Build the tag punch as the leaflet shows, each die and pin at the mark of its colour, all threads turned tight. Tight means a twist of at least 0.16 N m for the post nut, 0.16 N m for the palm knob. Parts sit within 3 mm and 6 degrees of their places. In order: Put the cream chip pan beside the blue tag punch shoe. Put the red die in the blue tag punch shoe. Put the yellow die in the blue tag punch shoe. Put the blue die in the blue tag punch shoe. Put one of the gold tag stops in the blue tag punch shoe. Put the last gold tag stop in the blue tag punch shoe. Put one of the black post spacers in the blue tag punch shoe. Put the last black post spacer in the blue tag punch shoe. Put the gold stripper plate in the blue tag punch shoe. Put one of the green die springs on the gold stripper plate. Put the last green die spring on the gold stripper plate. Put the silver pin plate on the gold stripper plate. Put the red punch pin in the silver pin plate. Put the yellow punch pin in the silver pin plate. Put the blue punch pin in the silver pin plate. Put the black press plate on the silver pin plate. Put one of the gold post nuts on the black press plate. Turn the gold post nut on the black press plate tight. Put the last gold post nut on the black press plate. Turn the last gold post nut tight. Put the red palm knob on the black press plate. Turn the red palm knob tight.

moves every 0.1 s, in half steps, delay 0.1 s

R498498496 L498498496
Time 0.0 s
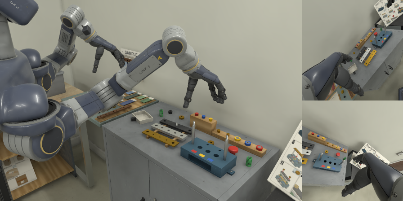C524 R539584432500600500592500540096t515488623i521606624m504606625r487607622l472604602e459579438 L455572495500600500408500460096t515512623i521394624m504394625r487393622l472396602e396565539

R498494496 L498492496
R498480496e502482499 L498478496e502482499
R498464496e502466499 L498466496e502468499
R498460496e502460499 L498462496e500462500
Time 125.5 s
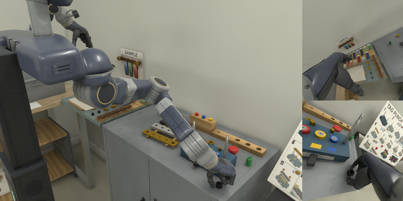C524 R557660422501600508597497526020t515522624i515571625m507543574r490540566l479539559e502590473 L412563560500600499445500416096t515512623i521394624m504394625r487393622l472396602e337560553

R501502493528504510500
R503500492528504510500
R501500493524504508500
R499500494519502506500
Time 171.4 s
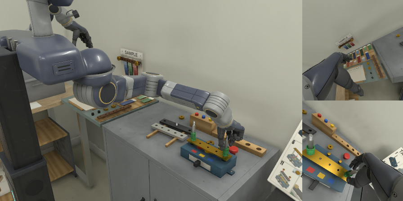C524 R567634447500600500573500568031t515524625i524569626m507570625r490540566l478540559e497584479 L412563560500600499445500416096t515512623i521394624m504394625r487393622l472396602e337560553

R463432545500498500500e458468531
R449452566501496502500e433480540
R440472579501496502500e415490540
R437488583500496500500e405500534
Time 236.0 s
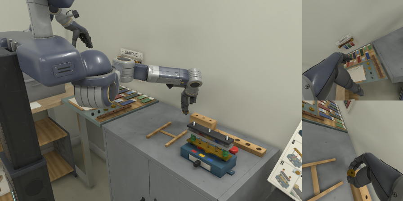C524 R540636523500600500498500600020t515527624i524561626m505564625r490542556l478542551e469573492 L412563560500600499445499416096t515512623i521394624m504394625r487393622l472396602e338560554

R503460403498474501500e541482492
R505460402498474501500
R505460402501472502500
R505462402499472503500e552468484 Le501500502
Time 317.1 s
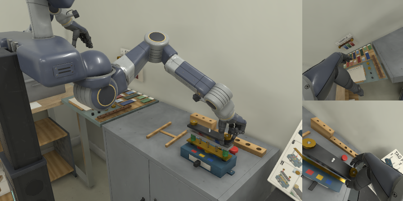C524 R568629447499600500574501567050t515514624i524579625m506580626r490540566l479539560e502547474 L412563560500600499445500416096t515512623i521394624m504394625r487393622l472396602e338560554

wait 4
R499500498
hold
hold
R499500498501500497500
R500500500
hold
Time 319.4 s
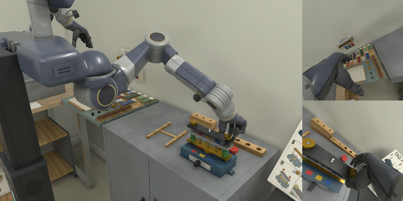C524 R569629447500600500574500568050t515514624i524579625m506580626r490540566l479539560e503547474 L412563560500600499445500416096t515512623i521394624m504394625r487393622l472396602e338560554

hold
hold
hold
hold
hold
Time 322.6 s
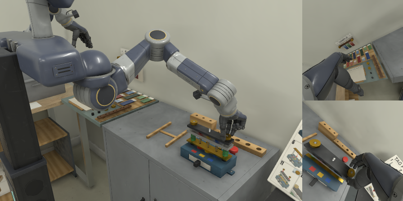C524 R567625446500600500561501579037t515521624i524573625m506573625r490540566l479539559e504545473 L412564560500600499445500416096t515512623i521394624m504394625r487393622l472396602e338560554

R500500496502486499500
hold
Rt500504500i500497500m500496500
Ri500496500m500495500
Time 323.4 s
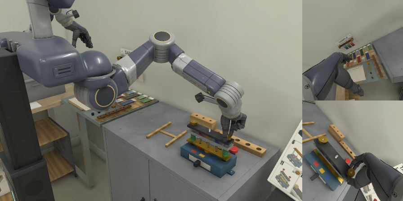C524 R568625446500600500551500586028t515524624i523568625m506567625r490540566l478539560e507546469 L412563560500600499445500416096t515512623i521394624m504394625r487393622l472396602e338560554

R499498498t500503500i500496500m500495500
Rt500499500i500496500m500500499
Ri500496500m500501499
Rt500506499i500498499m500495498
Rt502519495i499492497m500489496r500500498l500501498
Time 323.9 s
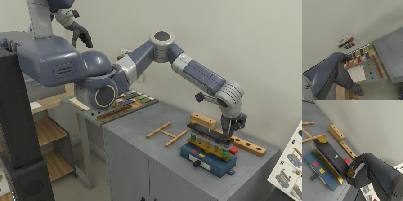C524 R568625446500600500551500586025t515524624i524564626m506566625r490540566l478539560e507546469 L412563560500600499445500416096t515512623i521394624m504394625r487393622l472396602e338560554

Rt502521494i499492497m500488496r500500497l501500497
Rt502522493i498490497m499488496l501501497
Rt502523493i498489497m499487495r500500497l501501497
Rr500500497
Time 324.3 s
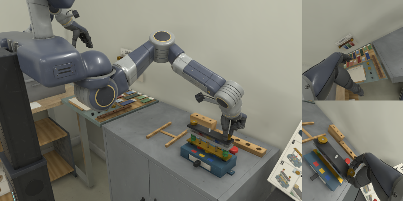C524 R568625446500600500551500586021t516527624i523563625m506564625r490540563l479540557e507546469 L412563560500600499445500416096t515512623i521394624m504394625r487393622l472396602e338560554

Rl500500498
Rt501523493r500500497l500500498
R498500496500502500500
R498500496500520500500r500501497l500501498
R499500498500538500500
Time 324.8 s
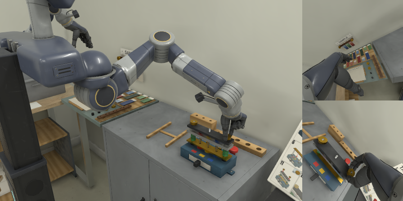C524 R568625446500600500551500586021t515528624i523563625m506564625r490540559l479540554e507546469 L412563560500600499445500416096t515512623i521394624m504394625r487393622l472396602e338560554

R498500496500544500500l500501498e470492525
R498498496500542500500r499501498
R500500496500526500500t502524492m499486494
Rt502523492
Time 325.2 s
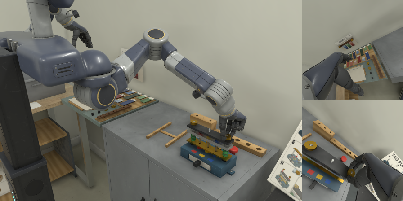C524 R568625446500600500575500566021t514528624i523563625m506564625r490541557l478541552e501544474 L412563560500600499445499416096t515512623i521394624m504394625r487393622l472396602e338560554

Rr500502499
Rt503526491i498488496m499485494
Rt503529489i498487495m499483492
Rt504532487i498485494m500482491
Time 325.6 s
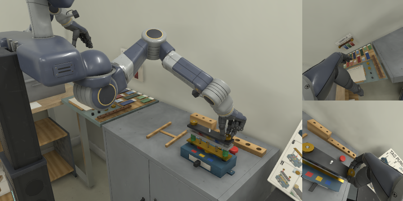C524 R568625446500600500577500564021t515528624i523563625m506564625r490543556l478542551e500544475 L412563560500600499445500416096t515512623i521394624m504394625r487393622l472396602e338560554

R500500496500504500500
R500498496500520500500
R498498496500536500500t502529489i498487496m498483493e469494519
R498500496500542500500t502526490i498489496m498484493
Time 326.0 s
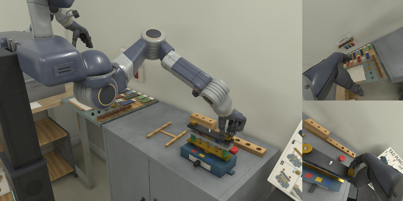C524 R568625446500600500579500561020t515528624i524562625m508564625r490543556l478542551e499544476 L412563560500600499445499416096t515512623i521394624m504394625r487393622l472396602e338560554

R500498496500542500500t505527490
R501498493500528500500t508530488i497489496m498480491
Rt510532487i497488496m498479490
hold
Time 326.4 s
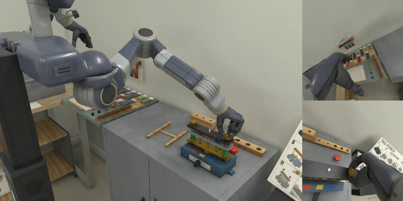C524 R567625447500600501594499534019t510529624i524560624m507565626r490543556l478542551e492544480 L412564560500600499445499416096t515512623i521394624m504394625r487393622l472396602e338560554

Rt511532487
hold
hold
R501500493498514501500t511532487i498488495m496478489e489496506
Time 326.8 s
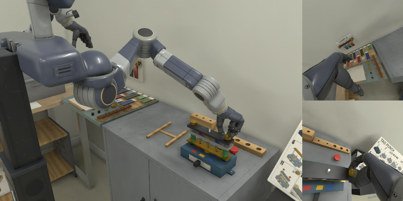C524 R568625447500600501594499534019t511529624i524561625m509565626r490543556l478542551e492544480 L412563560500600499445500416096t515512623i521394624m504394625r487393622l472396602e338560554

R501500493498526501500
R500500491500520500500
Rt512532486i497490496
hold
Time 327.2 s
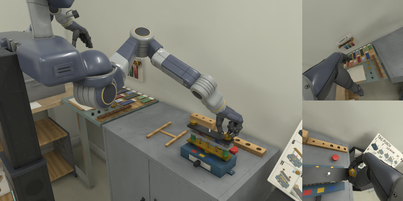C524 R567625447500600500597500523019t511528624i524559624m507566626r490543556l478542551e489543482 L412564560500600499445499416096t515512623i521394624m504394625r487393622l472396602e338560554

hold
R500498491500516500500t513532486
R500498491500528500500
R501498493500520500500
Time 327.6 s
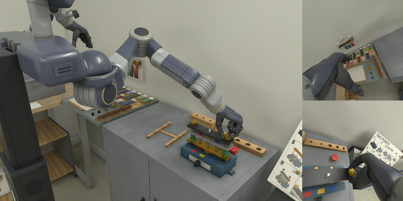C524 R567625447500600501599500516020t512529623i524561625m506566626r490543556l478542551e488543482 L412563560500600499445500416096t515512623i521394624m504394625r487393622l472396602e338560554

hold
Rt515532487
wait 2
R500500496500500500500
Rt516532486i497488495m499477488
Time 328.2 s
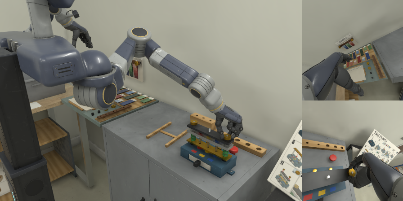C524 R567625447500600501599500512020t511529623i524561625m506566626r490543556l478542551e486544483 L412563560500600499445499416096t515512623i521394624m504394625r487393622l472396602e338560554

hold
hold
R501500497500500500500
R500500496t509531486i496486495m501476488
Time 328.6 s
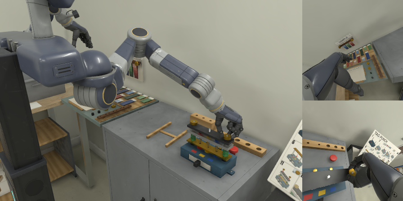C524 R568625447500600501599500513013t525534622i524559624m504564625r490543556l478542551e487544483 L412564560500600499445499416096t515512623i521394624m504394625r487393622l472396602e338560554

Rt492516493m501482493
Rt491508498i498488496m501484494
Rt491508497i499487495m501485494
Rt491509496i499486495m501484493
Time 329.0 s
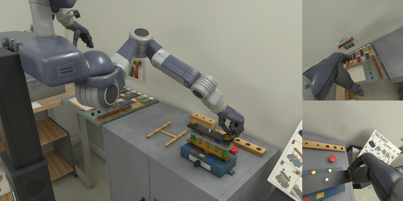C524 R569625447501600501599499512000t528552616i522557624m505557624r490543556l478542551e487544483 L413563560500600499445499416096t515512623i521394624m504394625r487393622l472396602e338560554

Rt491510495i498485495m499482492
hold
Rt492505497i498488496m497485492r500500501
Rt490489503i500501499m496496496r500500503l500500502
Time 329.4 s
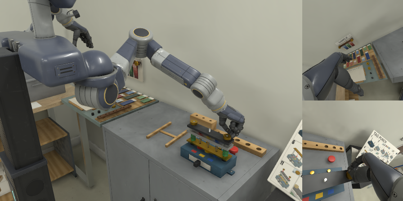C524 R570624446501600501599499512000t529553616i522557625m510557626r490543556l478542551e487544483 L413563560500600499445499416096t515512623i521394624m504394625r487393622l472396602e338560553

Rt490470507i502515501m498511499r500498507l501497505
Rt489464508i502519502m499517500r500497508l501498505
Rt487460509m500518500r500498506l500499503
Rt485460506m499511500r500499503l500500502
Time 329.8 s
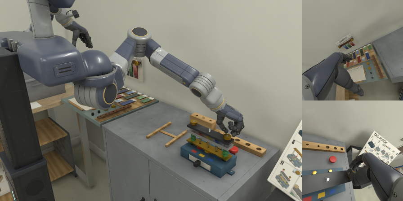C524 R568623448501600501599498512016t524541618i523572626m507570625r490540563l479539556e486543483 L412564560500600499445500416096t515512623i521394624m504394625r487393622l472396602e337560553

Rt487465503i500502499m499503500r500500502l500500502
Rt497494500i500500499
Rt503508500l500500502
Rt504513501i500499500m500499500
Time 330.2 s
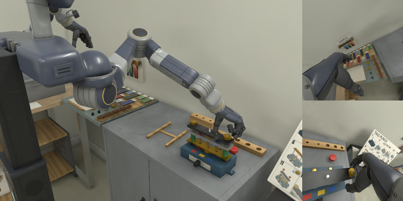C524 R568625446500600501599500512054t511507624i523576626m506576625r490540566l479539558e487544483 L412563560500600499445500416096t515512623i521394624m504394625r487393622l472396602e338560554

Rt503508501
hold
hold
R503480496500504500500t500495500i500506500m500506500
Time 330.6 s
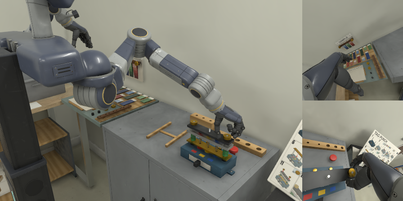C524 R567625447500600500599500512043t515518625i523575626m506575625r490540566l478539559e486544483 L412563560500600499445500416096t515512623i521394624m504394625r487393622l472396602e338560554

R504464495498502501500e488496504
R507470505500486500500e500510504
R509484513500472500500
R514492518500468500500
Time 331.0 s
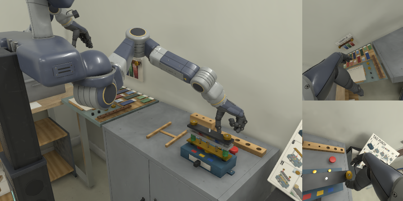C524 R568619447500600500599500516053t515513625i523581626m506581625r490540566l478539559e485544484 L412563560500600499445500416096t515512623i521394624m504394625r487393622l472396602e338560554

R517496518500466500500
R517498520500464500500
R517498520500464500500e529498482
R515500519500466500500e529500482
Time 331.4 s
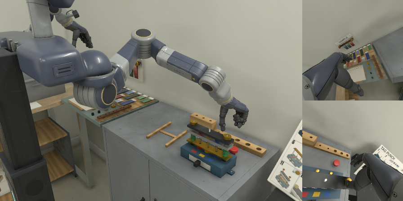C524 R573618453500600499590500544054t515513624i523581626m506581625r490540566l478539559e491545482 L412563560500600499445500416096t515512623i521394624m504394625r487393622l472396602e338560554

R515500519503466501500e529500482
R516500521502464499500
R516500521500464500500
R516502521500466500500
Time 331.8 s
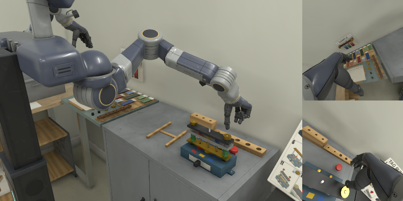C524 R576618458500600499574500567054t515513624i523581626m506581625r490540566l478539559e497545478 L412563560500600499445500416096t515512623i521394624m504394625r487393622l472396602e338560554

R515506519500466500500
R515508519500466500500e532510479
R514510518502466499500e533510476
R513512516503466501500e533516476
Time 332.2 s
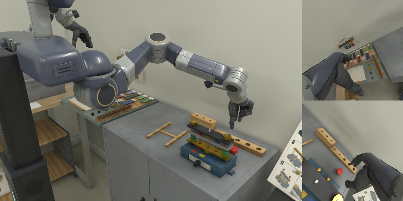C524 R579620462500600499557501582054t515513624i523581626m506581625r490540566l478539559e503547474 L412563560500600499445500416096t515512623i521394624m504394625r487393622l472396602e338560554

R513516516500466500500e531520477
R510518515500464500500
R508522511502464499500
R506524508502466499500
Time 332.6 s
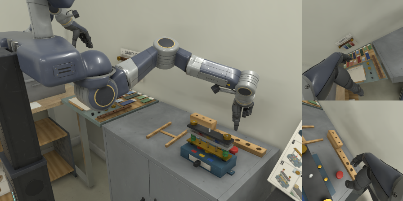C524 R583624467500600499529501596054t515513624i523581626m506581625r490540566l478539559e510551469 L412563560500600499445500416096t515512623i521394624m504394625r487393622l472396602e338560554

R506530506500468500500
R505550504500476500500
R502570504502488499500e518542483
R501576502502496499500e513540486
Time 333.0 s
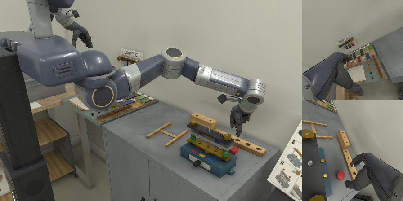C524 R584631468500600499509501600054t515513624i523581626m506581625r490540566l478539559e516559464 L412563560500600499445500416096t515512623i521394624m504394625r487393622l472396602e338560554

R499570498
R499552498
R498534496
R499516498
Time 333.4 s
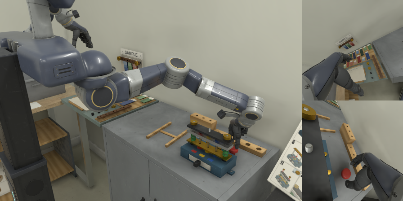C524 R584647469500600500507500600054t515513624i523581626m506581625r490540566l478539559e518568461 L412563560500600499445500416096t515512623i521394624m504394625r487393622l472396602e338560554

hold
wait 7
R496498497
hold
hold
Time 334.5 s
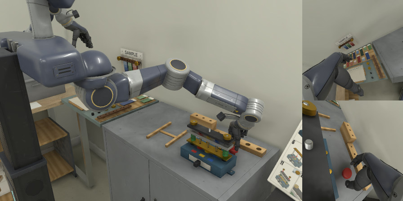C524 R584649469501600500507500600054t515513624i523581626m506581625r490540566l478539559e518569461 L412563560500600499445500416096t515512623i521394624m504394625r487393622l472396602e338560554

hold
R497506499500498500500
R498514501
R498520501500496500500
R496522500
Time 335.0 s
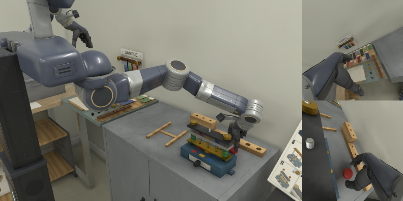C524 R584650469501600500506500600054t515513624i523581626m506581625r490540566l478539559e519570461 L412563560500600499445500416096t515512623i521394624m504394625r487393622l472396602e338560554

R497522499501498502500
R497518499
R498512496500500500500
R499506498
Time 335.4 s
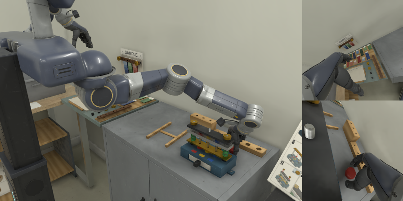C524 R583655469499600500504500600054t515513624i523581626m506581625r490540566l478539559e519574459 L412563560500600499445500416096t515512623i521394624m504394625r487393622l472396602e338560554

hold
R499500498
Rt500506500i500496500m500496500
Ri500495500m500495500
Rt500506500m500495500
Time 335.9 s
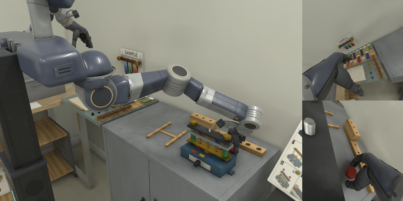C524 R583656469500600500504500600052t515513625i523581626m506581625r490540566l478539559e519574459 L412563560500600499445500416096t515512623i521394624m504394625r487393622l472396602e338560554

Rt500505500i500494500m500495500
Ri500494500m500495500
Rt500504500i500494500m500495500
Rt500504500i500494500m500495500
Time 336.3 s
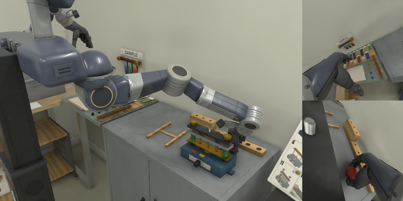C524 R583656469500600500504500600039t515520625i523573626m506574625r490540566l478539559e519574459 L412563560500600499445500416096t515512623i521394624m504394625r487393622l472396602e338560554

Rt500501500i500498500m500499500
Rt501508498i500496499m500497499r500500499l501500499
Rt501515497i499494498m500495498r500500497l501500497
Rt502519495i499492497m500493497
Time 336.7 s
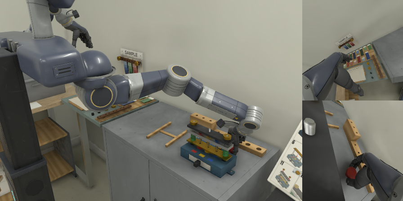C524 R583656469500600500504500600036t515521624i524570626m506572625r490540565l479539559e519574459 L412563560500600499445500416096t515512623i521394624m504394625r487393622l472396602e338560554

Ri499492498m500492497r500500497
Rt502518496i499491498m499491498r500500497l500500498
Rt501517496i499490498l501501498
Rr500500497l501501498
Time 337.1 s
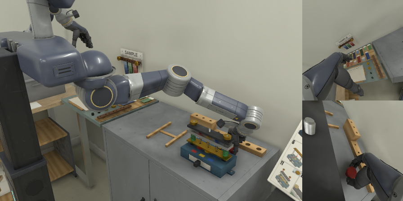C524 R583656469500600500504500600034t515522624i524570625m506572625r490540562l479539555e519574459 L412563560500600499445500416096t515512623i521394624m504394625r487393622l472396602e338560554

R499496498m500491497r500500497l500501498
R499478498e501484502
R499456498r500501497l500500498e498468505
R497432499
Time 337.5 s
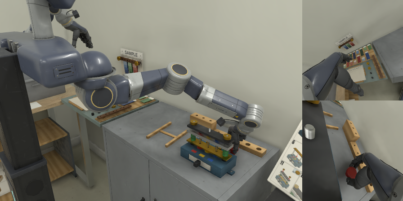C524 R584653470500600500504500600034t515522624i524570625m506572625r490540559l479541553e519573459 L412564560500600499445500416096t515512623i521394624m504394625r487393622l472396602e338560554

R495416498500498500500i499491498l500501498
R486410494500486500500
R474408489500474500500r499501499e493450504
R456418485500468500500e487450509
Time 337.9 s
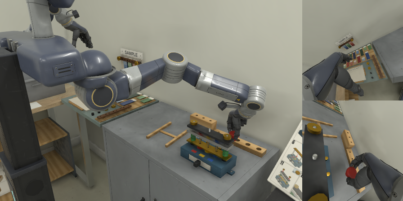C524 R582637469500600500500500600034t515522624i524570625m506572625r491541557l478541551e517563463 L412563560500600499445500416096t515512623i521394624m504394625r487393622l472396602e338560554

R440428480500466500500e480456517
R428440475499464503500r500502499e476462519
R421452474499464503500e470470525
R426466476498468501500e472478524
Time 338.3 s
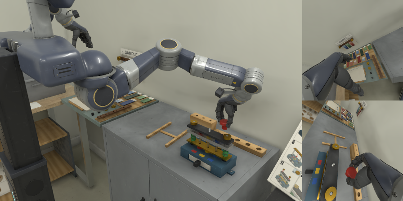C524 R568620464501600500471500596034t515522624i524570625m506572625r490542556l478542551e513552466 L412563560500600499445500416096t515512623i521394624m504394625r487393622l472396602e338560554

R436476477498472501500e476472515
R452490482499480503500e485476506
R469500489501488502500e492486502
R485504492e496496502
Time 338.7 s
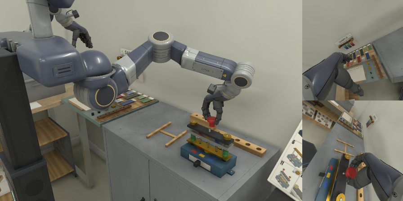C524 R556615461501600500456501590034t515522624i524570625m506572625r490543556l478542551e507546470 L412563560500600499445499416096t515512623i521394624m504394625r487393622l472396602e338560554

Re502500499
hold
hold
hold
hold
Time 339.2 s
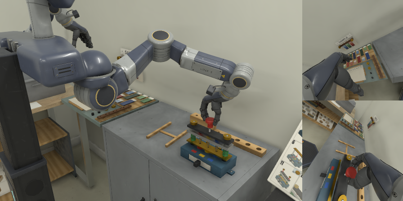C524 R555616460500600500454500589034t515522624i524570625m506572625r490543556l478542551e506545470 L412563560500600499445500416096t515512623i521394624m504394625r487393622l472396602e338560554

hold
R498502496
R498506496
R496510497
R496510497
